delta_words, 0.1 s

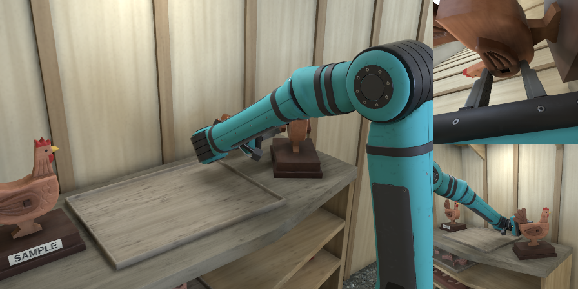R 167 439 1216, 85 -8 52, 1 99 15, 41. Camera 565, 0 38 92, 100 1 0

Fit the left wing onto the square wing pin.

R right 8 close 10
